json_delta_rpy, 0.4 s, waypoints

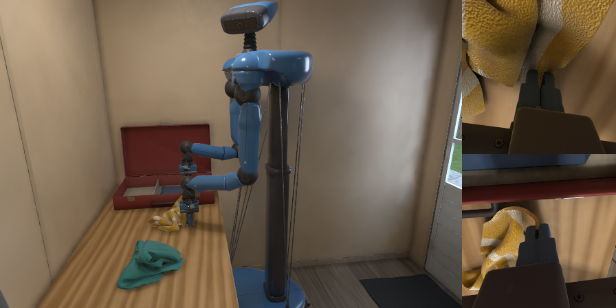R 364 -144 142, 0 0 -100, -99 -12 0, 3. L 358 80 15, -1 1 -100, -100 -1 1, 6. Base. Camera 298 1511 785, -11 -96 -27, -99 12 -2

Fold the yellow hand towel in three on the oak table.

{"right": {"position": {"x": -0.4, "y": 0.8, "z": -2.0}, "rotation": {"roll": 0.0, "pitch": 0.1, "yaw": 0.0}, "grip": 0.00}, "left": {"position": {"x": -1.7, "y": 0.8, "z": -0.3}, "rotation": {"roll": -0.3, "pitch": -0.1, "yaw": -0.3}, "grip": 0.08}}
